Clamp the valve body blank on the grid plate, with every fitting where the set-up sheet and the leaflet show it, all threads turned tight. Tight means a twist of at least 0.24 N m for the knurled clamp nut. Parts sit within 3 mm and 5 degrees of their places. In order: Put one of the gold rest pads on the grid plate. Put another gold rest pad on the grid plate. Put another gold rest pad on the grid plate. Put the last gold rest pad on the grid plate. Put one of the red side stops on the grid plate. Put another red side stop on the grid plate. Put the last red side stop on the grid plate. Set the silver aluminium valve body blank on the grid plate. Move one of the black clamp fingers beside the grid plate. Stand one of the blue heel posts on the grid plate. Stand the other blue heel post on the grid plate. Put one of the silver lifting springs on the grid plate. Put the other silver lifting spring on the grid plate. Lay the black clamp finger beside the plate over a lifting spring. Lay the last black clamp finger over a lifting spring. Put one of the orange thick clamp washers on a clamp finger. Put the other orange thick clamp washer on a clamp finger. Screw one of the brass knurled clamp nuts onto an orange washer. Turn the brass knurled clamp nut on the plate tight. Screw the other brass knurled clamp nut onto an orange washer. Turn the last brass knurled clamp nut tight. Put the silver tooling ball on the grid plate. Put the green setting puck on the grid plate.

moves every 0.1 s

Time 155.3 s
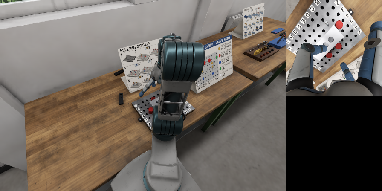C548 R519643384494600496446500584066t500458658i624500638m500543658r376500638e520552319 E469549

R499507502
hold
hold
hold
Rt500502500i498500502m500499500r502500502
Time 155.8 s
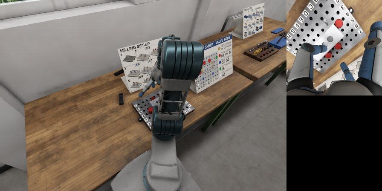C548 R518645384494600496446500584066t500458658i624500638m500543658r376500638e520552320 E469549

Rt500518501i487500511m500496504r520500515
Rt500539500i446500529m500494508r554500528
Rt500557490i424500528m500487508r574500527
Rt500555480i420500517m500485505r578500515
Rt500535482i446500504m500488503
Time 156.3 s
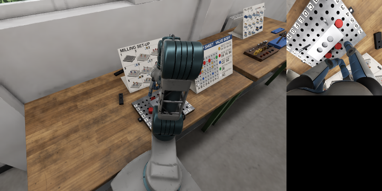C548 R518645384494600496446500584000t500521648i545500669m500531667r456500670e520552320 E469549

Ri471500499
Rt500504497i488500498m500492499r511500498
Rt500501499i492500495m500489494r510500495
Rt500490506i492500483m500485482r507500483
Rt500482509i491500466m500486464r506500466
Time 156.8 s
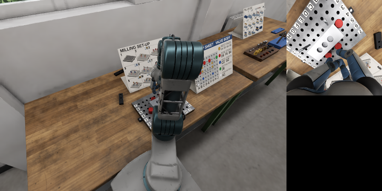C548 R518645384494600496446500584000t500518650i519500659m500528662r481500659e520552320 E469549

Rt500478510i498500465m500493463r500500463
Rt500484506i503500475m500493468r498500475
Rm500498482r497500489
Rt500497500i504500497m500501493r496500497
Rt500498501i502500496m500501497r498500496
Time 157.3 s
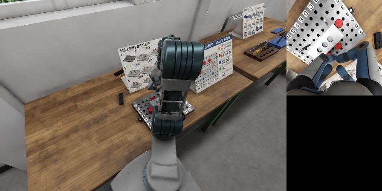C548 R518645384494600496446500584003t500499657i521500628m500521625r479500628e520552320 E469549

R498500500t500499501r500500496
R492500502501499499500
R483500504504496498500t500501500i500500498
R472500507506494498500m500499500
R463500509508492497500
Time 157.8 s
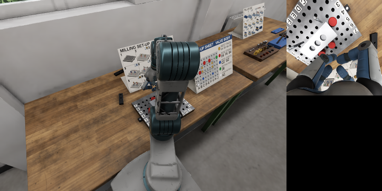C548 R510645387496600502441496581003t500499658i521500624m500521624r479500625e517552319 E469549

R455500512509490495500
R449499513510489494500
R446499513510489494500
R445498514509489494500
R445498514508489493500
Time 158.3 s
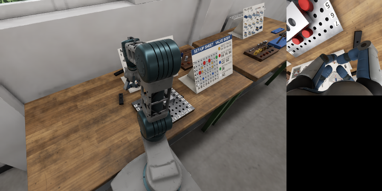C548 R482644394505598519425491566002t500500658i521500624m500521624r479500625e505552320 E469549

R445498515508489492500
R446498517508490492500
R448498520507491493500
R450499523507493493500
R453501528508494493500
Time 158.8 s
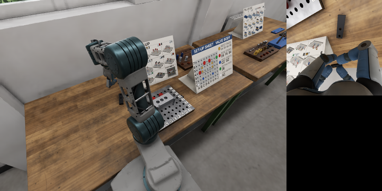C548 R454643405514594532415495552002t500500658i521500624m500521624r479500625e484555329 E469549

R458503535509495494500
R467505542510496496500
R478508548510497497500
R489510552509497498500
R499510555507497499500
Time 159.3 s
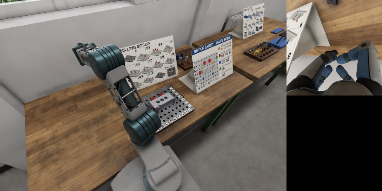C548 R441647430518587547411494545002t500500658i521500624m500521624r479500625e466568342 E469549

R507510555506497500500
R512511552505497501500
R513510546504497501500
R513509539503498501500
R512509532503498501500
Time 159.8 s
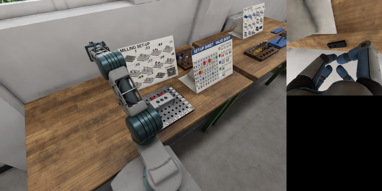C548 R446652453516584552409491541002t500500658i521500624m500521624r479500625e465582357 E469549

R510509524
R508509516
R503508507501499501500
R500507502
R500504500
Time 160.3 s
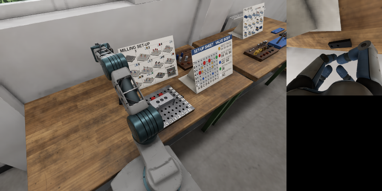C548 R448657459514583554409490539002t500500658i521500624m500521624r479500625e467586361 E469549

R501503500
hold
hold
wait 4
R500501500
hold
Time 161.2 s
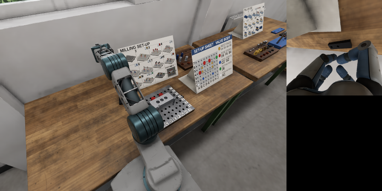C548 R448657459514583554409490539002t500500658i521500624m500521624r479500625e467586361 E469549

hold
hold
R501504501
R501509502
R501512501
R500513500
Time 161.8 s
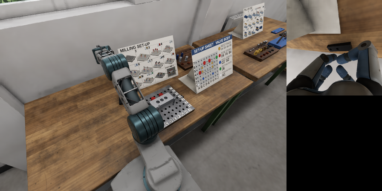C548 R448661459514583554409490539002t500500658i521500624m500521624r479500625e467588362 E469549

R500513500
R500512500
R501509500
R500507500
R500506500
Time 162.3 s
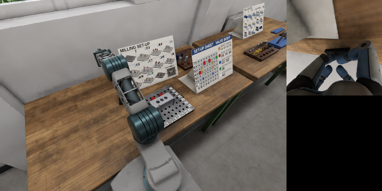C548 R448667459514583554409490539002t500500658i521500624m500521624r479500625e467590363 E469549

R500505500
R500503500
hold
hold
R500502499
R499503497
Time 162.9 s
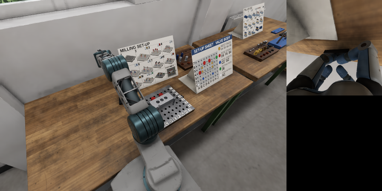C548 R448668459514583555409489539000t500501657i521500624m500521624r479500625e466590363 E469549

R497503495
R496503492
R494503490t500497502
R493503488
R491503484t500496502
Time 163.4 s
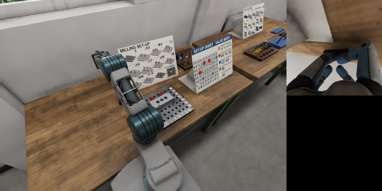C548 R446668455514582555409489539000t500501657i521500624m500521624r479500625e465587361 E469549

R489503481
R486503478
R485503476
R484503473
R484504471
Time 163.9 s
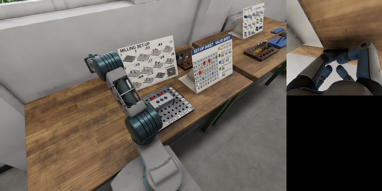C548 R439668443513582555409489539002t500500657i521500624m500521624r479500625e462581355 E469549

R483504470
R482504469
R482504469
R482504470t500497502
R484504472
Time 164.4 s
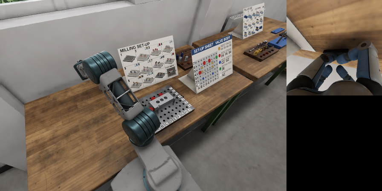C548 R431668428514582555409489539001t500500658i521500624m500521624r479500625e457576346 E469549

R485504474
R486504477
R488504479
R490504482
R491504486
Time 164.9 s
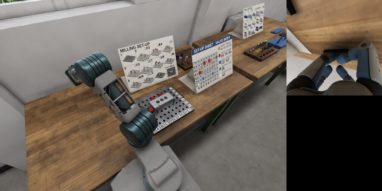C548 R425668418514582555409489539001t500501658i521500624m500521624r479500625e453574340 E469549

R493504489
R494504490
R495504492t500496502
R497504494
R498504496
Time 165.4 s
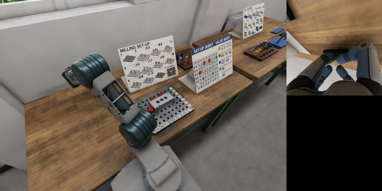C548 R423667415514582555409489539001t500500658i521500624m500521624r479500625e452573338 E469549

hold
hold
R499497498t500496501
R499489498
R499478500
R500471501t500502499
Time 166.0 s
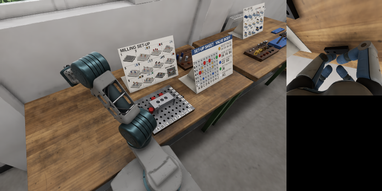C548 R423663414514583554408489539005t500497659i521500624m500521624r479500625e454571336 E469549

R500472503t500503499
R500476505
R501481510
R500485515
R500488518
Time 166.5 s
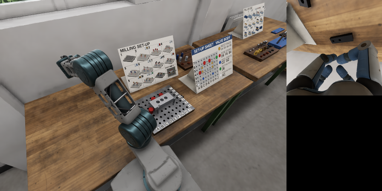C548 R423651418514583554409489539002t500500658i521500624m500521624r479500625e456569336 E469549

R500490516
R501496512
R501502508
R500507504
R499508502
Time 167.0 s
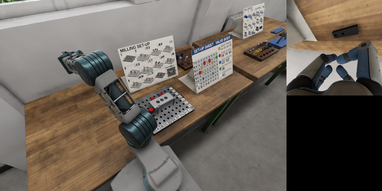C548 R423650424514583554409490539002t500500658i521500624m500521624r479500625e455572339 E469549

R500505500
hold
hold
hold
Ri500500501m500500501r499500500
Rt500487505i510500514m500507511r489500513
